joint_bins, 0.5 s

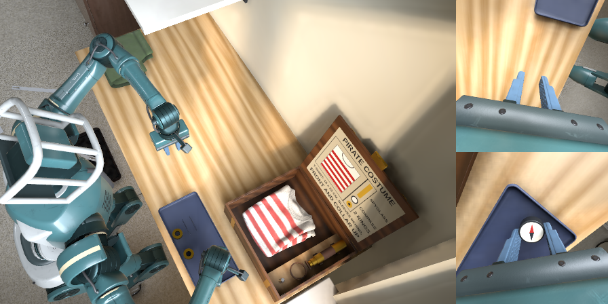R joints 122 86 -125 125 -90 86 77, 333 -363 25, 0 0 -100, -62 -79 0, 42. L joints 114 21 -93 104 -68 90 -8, 381 28 163, 1 0 -100, -100 1 -1, 28. Torso joints 250. Base. Camera 221 -516 1284, 25 36 -90, 87 -48 5

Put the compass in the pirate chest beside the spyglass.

143 121 152 116 154 158 126 84 128 128 128 128 128 128 128 64 128 128 128 128
